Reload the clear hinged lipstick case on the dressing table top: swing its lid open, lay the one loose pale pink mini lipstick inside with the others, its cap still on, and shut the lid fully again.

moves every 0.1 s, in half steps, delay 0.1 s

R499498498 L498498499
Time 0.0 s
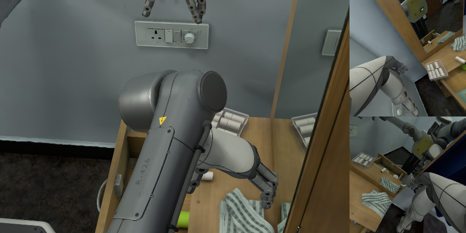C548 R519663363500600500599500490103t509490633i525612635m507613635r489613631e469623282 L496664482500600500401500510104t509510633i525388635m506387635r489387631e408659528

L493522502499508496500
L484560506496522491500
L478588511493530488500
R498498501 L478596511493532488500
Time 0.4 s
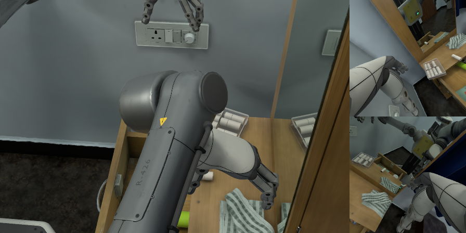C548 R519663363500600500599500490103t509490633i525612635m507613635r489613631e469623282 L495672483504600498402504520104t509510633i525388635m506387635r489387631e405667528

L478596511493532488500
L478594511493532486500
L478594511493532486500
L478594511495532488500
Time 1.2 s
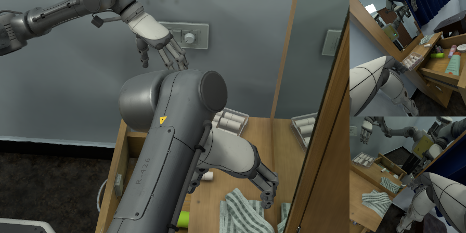C548 R519663363500600500599500490103t509490633i525612635m507613635r489613631e469623282 L487713487519597483424525560104t509510633i525388635m506387635r489387631e381701514

R497498497
hold
hold
hold
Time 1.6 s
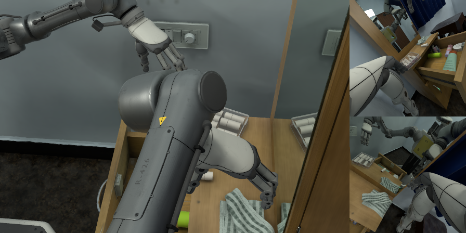C548 R519663363500600500599500490103t509490633i525612635m507613635r489613631e469623282 L487715488519596481426527562104t509510633i525388635m506387635r489387631e379703512

hold
L497494497
hold
hold
L498498499
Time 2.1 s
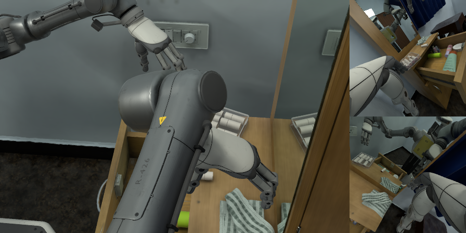C548 R519663363500600500599500490103t509490633i525612635m507613635r489613631e469623282 L487714488519596482426527562104t509510633i525388635m506387635r489387631e379703513

hold
Li500499500
Lt502485504i501493497m500495500r500499500
Lt507453504i502476488m500485497r499490497
Lt514419492i503465478m499469492r497482494
Lt518407470i503465473m498460482r494467482
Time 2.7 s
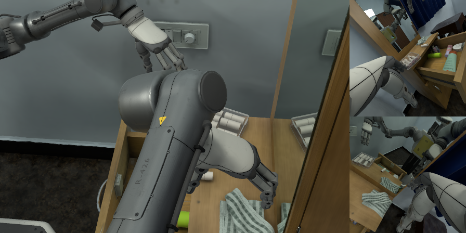C548 R519663363500600500599500490103t509490633i525612635m507613635r489613631e469623282 L487714488519596482426527562090t513481638i526374629m507377634r488381630e379703513

Lt515430464m498466479r494470480
Lm499484488r496481486
Lt503487488m500492492r498490490
Lt501496495m500496496
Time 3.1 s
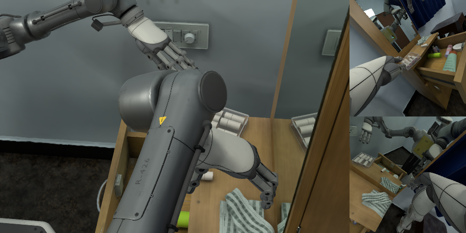C548 R519663363500600500599500490103t509490633i525612635m507613635r489613631e469623282 L487714488519596482426527562038t530398604i528349610m505338614r482347609e379703513

hold
Ri498500500m499491500r500498500
Ri496500500m498468493r499474500
Ri493500500m499444471r499442481
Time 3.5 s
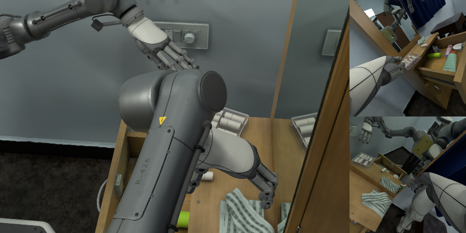C548 R519663363500600500599500490103t509490633i524612635m506607635r489611631e469623282 L487714488519596482426527562038t530395601i528349609m505335610r481344605e379703513

Ri494500499m501449453r500437454 Li501496495
Rm502470455r501462446
Ri498502499r502488464
Rm500498490 Li500497496
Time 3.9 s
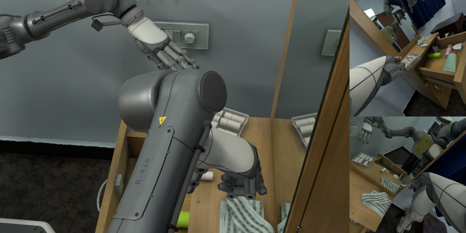C548 R519663363500600500599500490072t509490633i517608636m506548586r488544582e469623282 L487714488519596482426527562038t530395601i529348608m505335610r481344605e379703513

Rr501500493
hold
R495502505504500501500
R487510517511500505500e502508501
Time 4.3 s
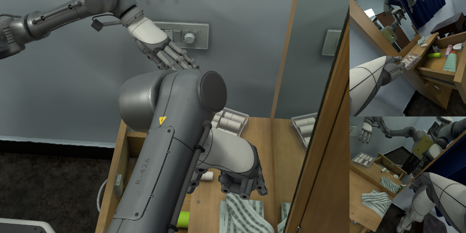C548 R519663363500600500599500490072t509490633i516610635m506547580r490544571e469623282 L487714488519596482426527562038t530395601i528348608m505335610r481344605e379703513

R476520537520502511500e505512505
R465528555530504518500e508518510
R451532574543506526500e508528508
R437530589553512535500e510534511
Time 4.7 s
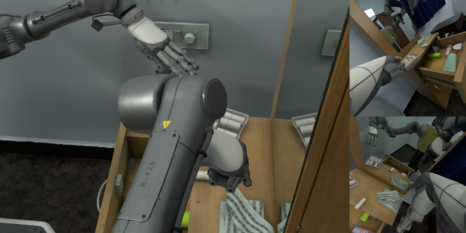C548 R513668373490598517599512489072t509490633i516610635m506547580r490544571e469625283 L487714488519596482426527562038t530395601i528348608m505335610r481344605e379703513

R423524602560518547500e511540513
R412516611567526559500e511548513
R407500616572534573500e510554515
R407480616572542587500e509556515
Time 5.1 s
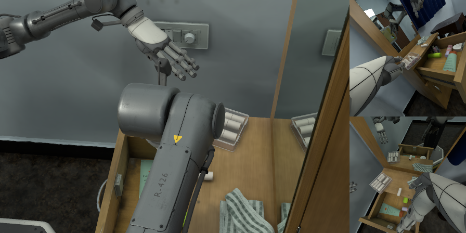C548 R498672394467578553588545488072t509490633i516610635m506547580r490544571e471632286 L487714488519596482426527562038t530395601i528348608m505335610r481344605e379703513

R416460612570550603500e509562519
R437444603566558619500e507570520
R466434590560564634500e504572518
R494438575552566646500e501574519
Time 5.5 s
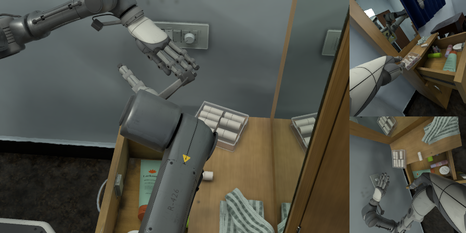C548 R480660422465505594520598503072t509490633i516610635m506547580r490544571e473643290 L487714488519596481426527562038t530395601i528348608m505335610r481344605e379703513

R523446568543566656500e502568530
R547460566533566662500e504550538
R559486567523564661500e507530550
R561512566516564657500
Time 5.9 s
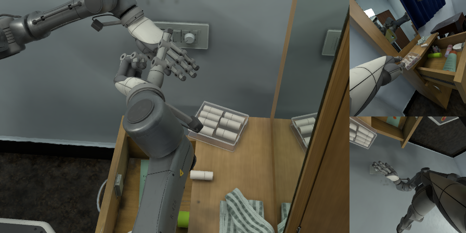C548 R489649437531476592430559540072t509490633i516610635m506547580r490544571e474654296 L487714488519596482426526562038t530395601i528348608m505335610r481344605e379703513

R559536559509564652500
R554554545504566642500
R548566529499568628500
R540572513497572613500
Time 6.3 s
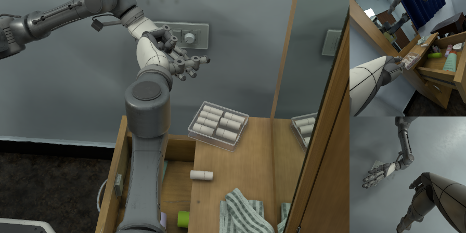C548 R503660448568532566438478575072t509490633i516610635m506547580r490544571e476653308 L487714488519596482426526562038t530395601i528348608m505335610r481344605e379703513

R530574498495574598500
R518576486491574587500e503464551
R507574475489572574500e502452546
R501570467486568560500e501456542
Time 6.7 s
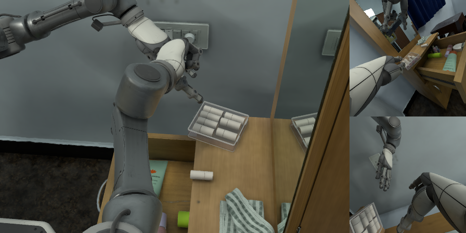C548 R508676447556575534498460592072t509490633i516610635m506547580r490544571e477646318 L487714488519596482426526562038t530395601i528348608m505335610r481344605e379703513

R493564463487562550500e498466539 Le504502501
R490552460485558540500e497466534
R488542460486550529500e498472532
R488532466488542522500e497478528
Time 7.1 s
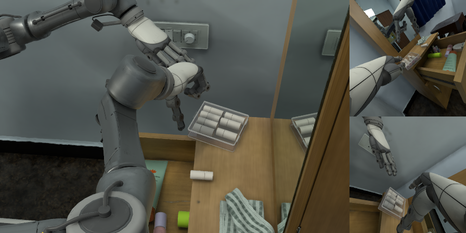C548 R506693437529596502556481581072t509490633i516610635m506547580r490544571e477639325 L487715488519596482426527562038t530395601i528348608m505335610r481344605e379704513

R491520473490532514500e497480520
R491518479491522510500e497492518
R495504488e499494512
R495498495498504501500e499496504
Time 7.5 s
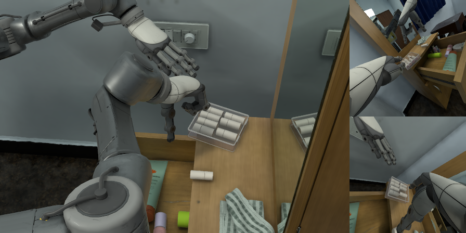C548 R505697432519598491572492568072t509490633i516610635m506547580r490544571e476636329 L487714488519596482426527562038t530395601i528348608m505335610r481344605e379704513

hold
R498498499500500500500
hold
R502500501501496498500 L497510489498502499500
